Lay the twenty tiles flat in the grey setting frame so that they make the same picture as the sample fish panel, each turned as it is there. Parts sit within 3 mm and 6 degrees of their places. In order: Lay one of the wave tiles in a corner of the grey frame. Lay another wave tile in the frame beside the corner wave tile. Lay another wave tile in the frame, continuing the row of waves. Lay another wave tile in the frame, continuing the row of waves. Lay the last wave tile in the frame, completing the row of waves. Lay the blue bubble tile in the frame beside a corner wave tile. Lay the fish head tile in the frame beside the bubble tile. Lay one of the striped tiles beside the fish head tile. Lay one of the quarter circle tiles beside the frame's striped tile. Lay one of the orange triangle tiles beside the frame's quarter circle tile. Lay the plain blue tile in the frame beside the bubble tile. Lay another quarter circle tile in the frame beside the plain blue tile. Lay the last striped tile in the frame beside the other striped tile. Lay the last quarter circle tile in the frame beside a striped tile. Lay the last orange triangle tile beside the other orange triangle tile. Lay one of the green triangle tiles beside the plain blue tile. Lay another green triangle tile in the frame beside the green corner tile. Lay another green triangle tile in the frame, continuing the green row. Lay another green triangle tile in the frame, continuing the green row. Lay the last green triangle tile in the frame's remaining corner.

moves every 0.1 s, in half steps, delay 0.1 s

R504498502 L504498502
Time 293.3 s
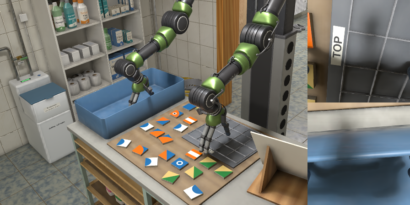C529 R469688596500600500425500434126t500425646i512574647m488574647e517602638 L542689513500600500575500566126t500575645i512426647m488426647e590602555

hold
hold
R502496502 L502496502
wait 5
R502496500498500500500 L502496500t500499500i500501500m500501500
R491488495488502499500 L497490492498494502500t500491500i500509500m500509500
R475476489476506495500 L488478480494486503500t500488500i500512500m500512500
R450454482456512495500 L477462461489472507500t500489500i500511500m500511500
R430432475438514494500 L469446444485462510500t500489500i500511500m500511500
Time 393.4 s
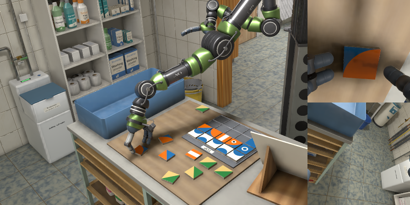C529 R542651703420550467441442556126t500425646i512574647m488574647e651635693 L467692520499600499437499423062t500540639i512461640m488461640e554610567

hold
L502514500t500491491i500509491m500508490
L502528498t500488491i500512491m500512490
L502526498t500489492i500511492m500511492
Lt500491497i500509497m500509497
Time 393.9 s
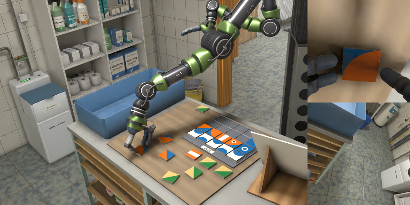C529 R542651703420550467441443556126t500425646i512574647m488574647e651636693 L467694519499600499437498423047t500533632i512469633m488469633e553608566

hold
Lt500495500i500500499m500499500
L504496502t500498499i500501499m500501499
L504492502t500496497i500504498m500504498
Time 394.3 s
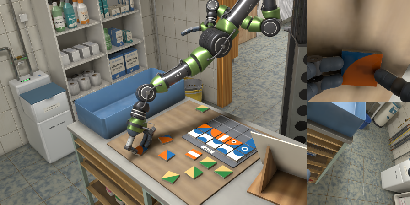C529 R542651703420550467441442556126t500425646i512574647m488574647e651635693 L467696519499600498437498423036t500527630i512474631m488474631e552607565

L504482502t500494497i500507498m500507498
L504472500500498500500t500493497
L506464499500484500500
L508458497500466500500
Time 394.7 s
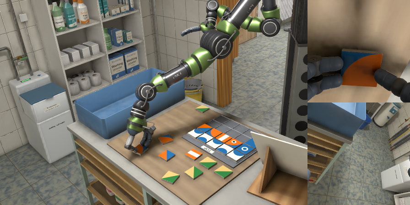C529 R542651703420551467441443556126t500425646i512574647m488574647e651636693 L467694519499600499437498422036t500527629i512474631m488474631e554609566

L513458494500436502500
L516460488500410504500
L518468484499386510500
L519476478496374518500
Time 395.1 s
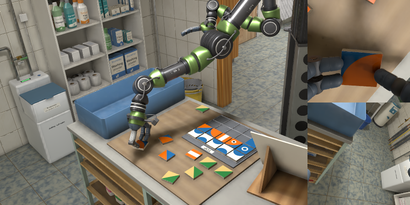C529 R542651703420550467441442556126t500425646i512574647m488574647e651636693 L468687518498600499465498406036t500527629i512474631m488474631e553608567

L521484476497370526500
L521488474498370532500
L527492475502370532500
L533494476508370531500
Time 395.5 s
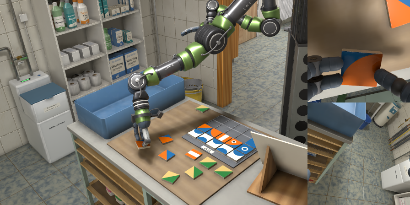C529 R542651703420550467441443556126t500425646i512574647m488574647e651636693 L471685514487599493539499408036t500527629i512474631m488474631e547602565

L541494479515370528500
L549496482521370525500
L556496485526370519500
L564496490530370516500
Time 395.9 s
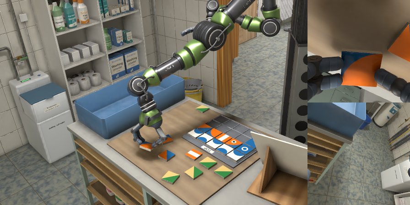C529 R542651703420550467441443556126t500425646i512574647m488574647e651635693 L476684509478596485592516463036t500527629i512474631m488474631e546597559

L569494492533370508500
L577496497536372502500
L581496498534372500500
L587498499530370504500
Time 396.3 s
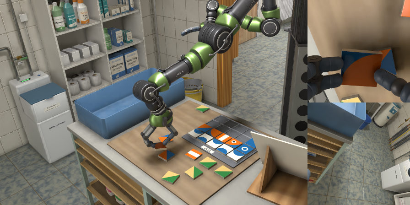C529 R542651703420550467441442556126t500425646i512574647m488574647e651636693 L487684507483598487588521542036t500527629i512474631m488474631e551598551

L589498499525368507500
L593498501521368509500
L600496506522368503500
L605496511525370495500
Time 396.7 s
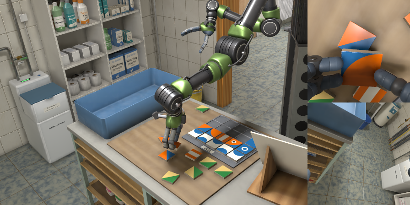C529 R542651703420550467441442556126t500425646i512574647m488574647e651636693 L502684507489599491531512594036t500527629i512474631m488474631e568613551

L613498516523368491500
L615500518519368490500
L620500521513366494500
L622498521508366497500
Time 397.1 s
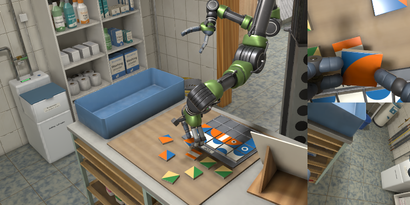C529 R542651703420550467441443556126t500425646i512574647m488574647e650636693 L521684509497600499454500589036t500527629i512474631m488474631e587627560

L628498526502366500500
L631498530500366500500
L636502539500366500500
L636508543500368500500
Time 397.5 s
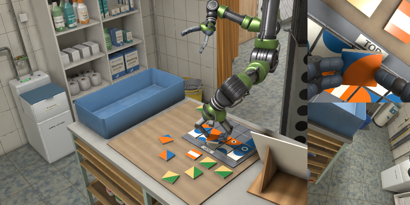C529 R542651703420550467441442556126t500425646i512574647m488574647e650636693 L543684513498600501404498528036t500527629i512474631m488474631e607636580

L625518546498382500500
L608528541498400500500
L579534532498430498500
L550534520498456498500
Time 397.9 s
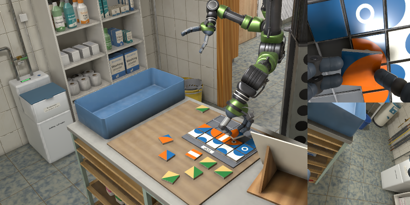C529 R542651703420550467441443556126t500425646i512574647m488574647e650636693 L564687520497600500410498456036t500527629i512474631m488474631e621636604

L525524509498480498500
L510512503
hold
hold
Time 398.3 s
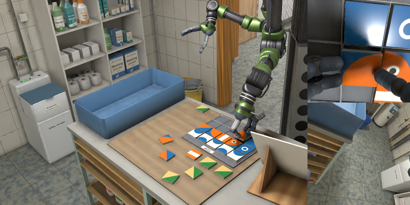C529 R542651703420550467441443556126t500425646i512574647m488574647e650636693 L571691523498600499420498440036t500527629i512474631m488474631e625635611

hold
L502506500
L500514500
L500518500
L500516500
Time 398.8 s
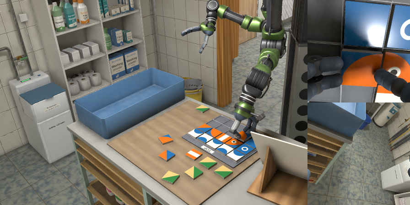C529 R542651703420550467441443556126t500425646i512574647m488574647e650636693 L571692523498600499420498440036t500527629i512474631m488474631e625635611

L502510500
L502504500500498500500
hold
hold
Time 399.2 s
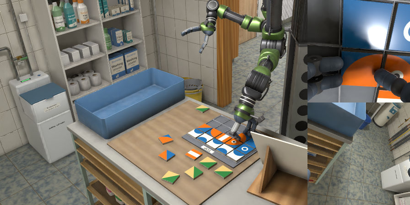C529 R542651703420550467441443556126t500425646i512574647m488574647e650636693 L571694523498600499420498440036t500527629i512474631m488474631e625635611

hold
L502500500t500494498i500504499m500505498
L502498500t500498499i500502499m500502499
L502496500t500501500i500499500m500499500
L502492500t500502500i500498500m500498500
L502486500t500504500i500496500m500496500
L498480500500502500500t500510506i500490506m500490506
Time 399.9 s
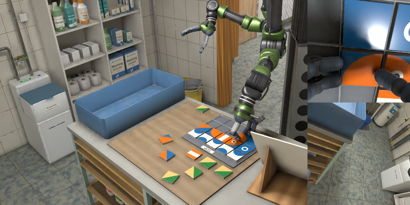C529 R542651703420550467441443556126t500425646i512574647m488574647e650636693 L571694523499600499421498439037t500528629i512473631m488473631e625635611

L485468494500514500500t500509508i500492507m500492507
L465458486500532500500t500508508i500493507m500493507
L433454474500558500500i500495504m500495504
L404460462500580500500t500502502
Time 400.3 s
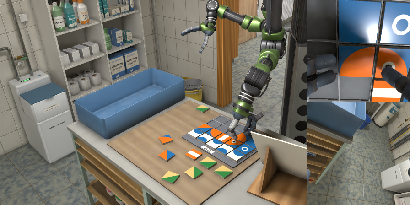C529 R542651703420550467441443556126t500425646i512574647m488574647e650636693 L568689522498600499416498445057t500538637i512464638m488464638e624636608

L379472455500600500500t500501501i500499501m500499501
L367482449502610500500
L359494448502616500500
L361504449502616502500
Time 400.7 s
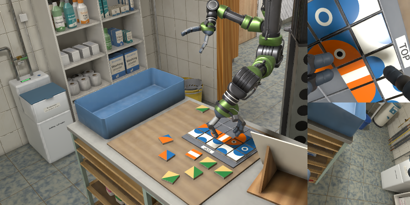C529 R542651703420550467441443556126t500425646i512574647m488574647e650636693 L550684515499600499400499496062t500540639i512461640m488461640e613637589

L373518454502606502500
L392528461502592502500
L421536472502568502500
L448536482500546502500
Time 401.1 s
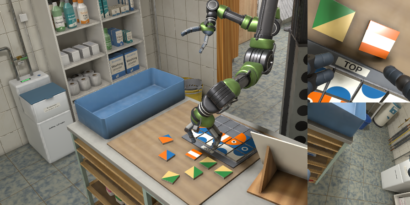C529 R542651703420550467441443556126t500425646i512574647m488574647e650636693 L527687506499600501418499557062t500540639i512461640m488461640e594630564

L475526493500524502500
hold
hold
hold
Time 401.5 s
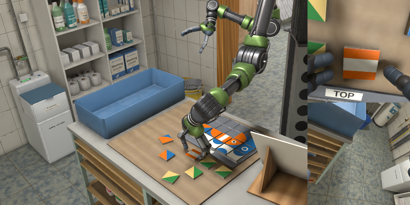C529 R542651703420550467441442556126t500425646i512574647m488574647e650636693 L519692504499600501432498573062t500540639i512461640m488461640e586625557

L502498500
hold
L502500500t500496494i500504494m500504494
L504514502t500488491i500512491m500512491
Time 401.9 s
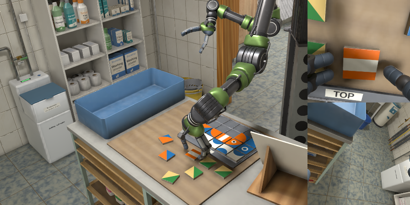C529 R542651703420550467441443556126t500425646i512574647m488574647e650636693 L519692504499600501432498573062t500540639i512461640m488461640e586625557

L504528502t500488492i500512492m500512492
L504526502t500490495i500510496m500510496
Lt500492498i500507499m500507499
Li500505500m500505500
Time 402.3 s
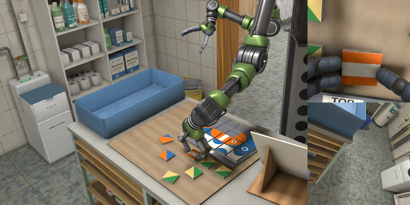C529 R542651703420550467441442556126t500425646i512574647m488574647e650636693 L519696504499600502432498573037t500528630i512474631m488474631e586625556

Lt500497499i500502499m500502499
L502498502t500495497i500504498m500504498
L502494502t500494497
L502484502t500493497i500506498m500506498
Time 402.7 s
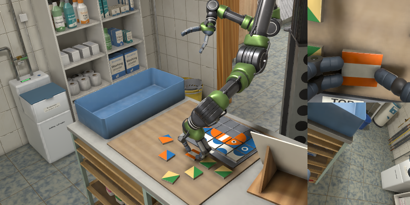C529 R542651703420550467441443556126t500425646i512574647m488574647e650636693 L519696504499600501432498573036t500527630i512474631m488474631e586625556

L506472503500496500500t500492497
L517462512500486500500
L536458522500470500500t500491496i500507497m500507497
L561460542500444500500
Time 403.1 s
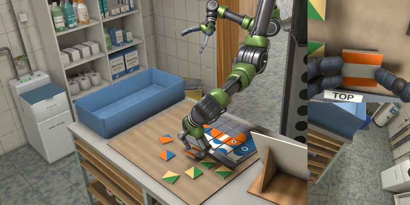C529 R542651703420550467441442556126t500425646i512574647m488574647e650636693 L520692504499600501430498571036t500527630i512474631m488474631e587626558

L586466557500420500500
L604476571500400500500
L615484579500390500500
L619494583500384500500
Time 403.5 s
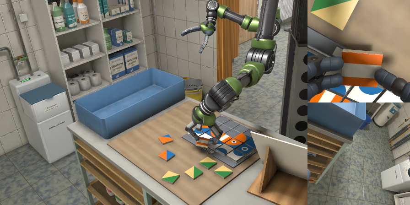C529 R542651703420550467441442556126t500425646i512574647m488574647e650636693 L533686512499600501407499537036t500527630i512474631m488474631e602634575

L619502583500384500500
L608512576500394500500
L593520564498410500500
L569526545498432500500
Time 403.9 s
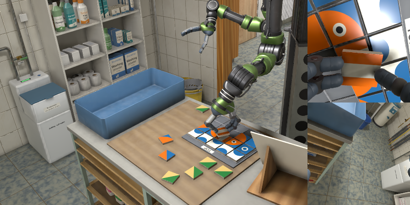C529 R542651703420550467441443556126t500425646i512574647m488574647e650636693 L553686526498600500405498470036t500527630i512474631m488474631e622637601

L549528530498454500500
L526520515
L511512507500490500500
hold
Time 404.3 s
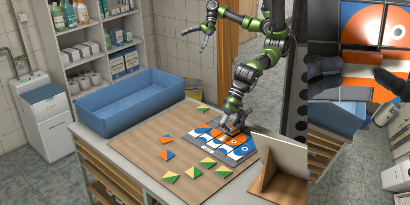C529 R542651703420550467441443556126t500425646i512574647m488574647e650636693 L563691533498600499420498440036t500527630i512474631m488474631e631634612

L502500500
hold
L502500500
L502506500
L504514500
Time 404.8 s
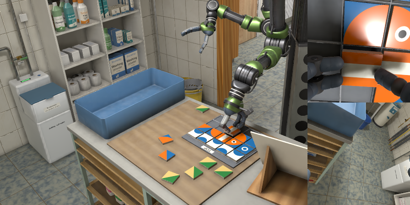C529 R542651703420550467441443556126t500425646i512574647m488574647e650636693 L563691533498600499421498439036t500527630i512474631m488474631e631634612

L504516499t500492497i500506498m500506498
L504516500
hold
L500504500
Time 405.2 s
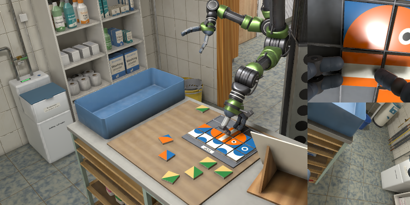C529 R542651703420550467441443556126t500425646i512574647m488574647e650636693 L563694533498600499420498439036t500527630i512474631m488474631e631634612

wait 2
L502500500t500496499i500503499m500503499
L502498500t500501500i500501500m500501500
L502494500t500502500i500498500m500498500
L500492500t500503500i500497500m500497500
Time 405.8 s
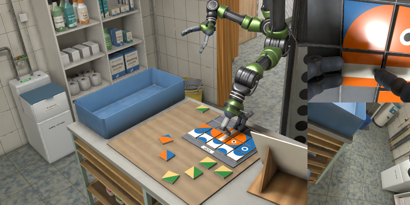C529 R542651703420550467441443556126t500425646i512574647m488574647e650636693 L563694533498600499420498439036t500527630i512474631m488474631e631634612

L500486500t500505500i500494500m500494500
L498482500500504500500t500509508i500491507m500491507
L484468500500514500500
L462456499500530500500t500507507i500493506m500493506
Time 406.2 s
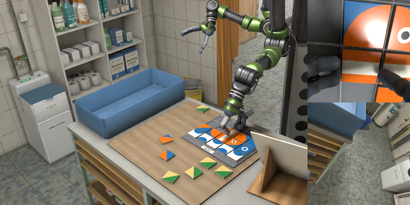C529 R542651703420550467441443556126t500425646i512574647m488574647e650636693 L563692533498600499420498440047t500533632i512469633m488469633e631634612

L426452499500556500500i500496503m500496503
L393458499500582500500i500497502m500497502
L369472500500602500500
L353482500500612500500
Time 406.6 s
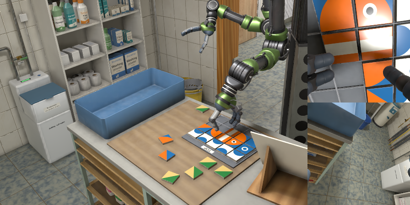C529 R542651703420550467441443556126t500425646i512574647m488574647e650636693 L552685533498600499406498465062t500540639i512461639m488461639e626636605

L347490501502618500500
L345494501502618500500
L345502501502620500500
L347508501502618502500
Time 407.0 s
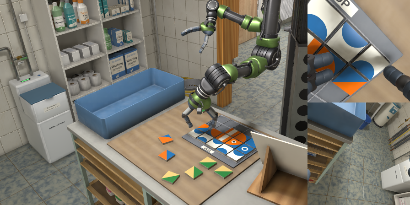C529 R542651703420550467441443556126t500425646i512574647m488574647e650636693 L526683533500600500405500532062t500540639i512461640m488461640e607637585

L361520503504608502500
L381530504504592502500
L413538503502568502500
L443538503500546502500
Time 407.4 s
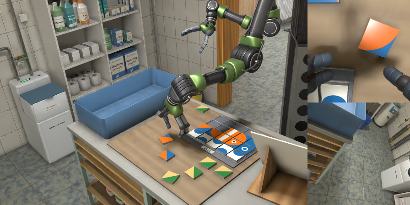C529 R542651703420550467441443556126t500425646i512574647m488574647e650636693 L501687533500600501445499583062t500540639i512461640m488461640e582627568

L471526503500524502500
hold
hold
hold
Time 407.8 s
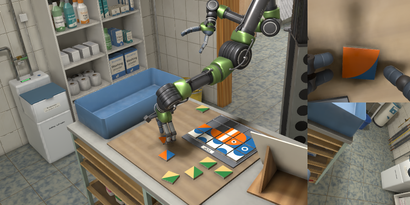C529 R542651703420550467441443556126t500425646i512574647m488574647e651636693 L493692534500600502463498593062t500540639i512461640m488461640e571621563

hold
L504516500t500496494i500505494m500505494
L504528500t500488491i500513491m500513491
L504528500t500488492i500512492m500512492
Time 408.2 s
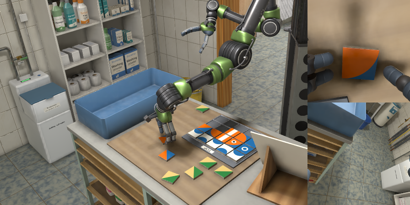C529 R542651703420550467441442556126t500425646i512574647m488574647e651636693 L493692534499600502463498593060t500539637i512462639m488462639e571621563

Lt500489496i500510496m500510496
Lt500499500i500507499m500507499
Lt500497499i500502499m500502499
L504498502t500496497i500502498m500502498
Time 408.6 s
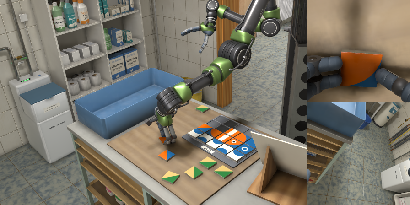C529 R542651703420550467441442556126t500425646i512574647m488574647e651635693 L493696533499600502463498593038t500528630i512474631m488474631e571620563

L502492502
L502482502t500495498i500504499m500504499
L504472502
L520462504500498500500t500494499i500505499m500505499
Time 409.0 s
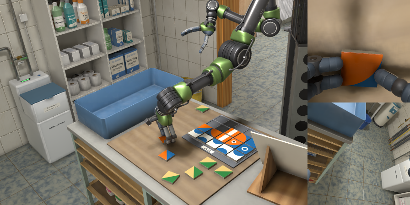C529 R542651703420551467441443556126t500425646i512574647m488574647e650636693 L493695533499600502463498593036t500527629i512474630m488474630e571620563

L539456507500496500500t500493498
L569456510500492500500
L597464516500488500500t500492497i500506498m500506498
L618474521500484500500
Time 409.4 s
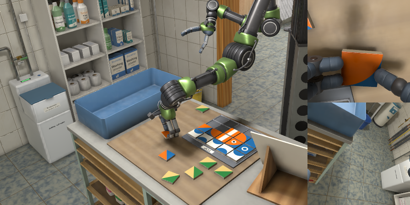C529 R542651703420550467441442556126t500425646i512574647m488574647e651636693 L499688534499600502461498592036t500527630i512474631m488474631e577625566

L632482522500484498500
L638490523500482498500
L638496523500482498500
L638502523500482500500
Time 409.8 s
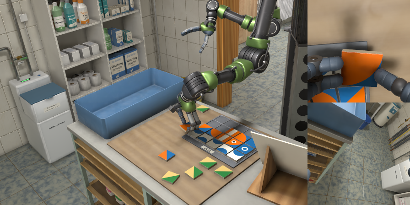C529 R542651703420550467441442556126t500425646i512574647m488574647e651636693 L520685538499600501453498588036t500527630i512474631m488474631e596634576

L636508523500482498500
L624516521500484498500
L607524517500486498500
L579528514
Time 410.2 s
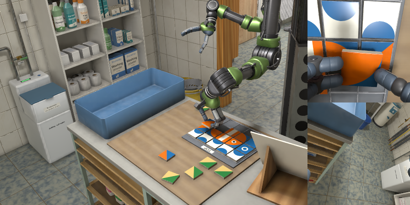C529 R542651703420550467441443556126t500425646i512574647m488574647e650636693 L543686541499600501443498582036t500527630i512474631m488474631e612637589

L553530509500494500500
L528520503
L512510501
hold
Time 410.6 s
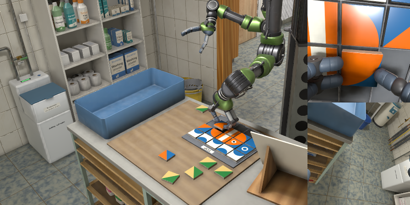C529 R542651703420550467441443556126t500425646i512574647m488574647e650636693 L554691543498600501440498580036t500527630i512474631m488474631e618637596

L502500500500500498500
hold
hold
L504506500500502500500
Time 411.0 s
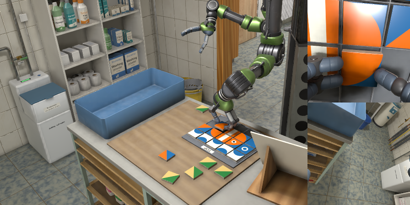C529 R542651703420550467441443556126t500425646i512574647m488574647e650636693 L555691543499600501440498580036t500527630i512474631m488474631e618637596

L504514499
L504518499
L502516500
hold
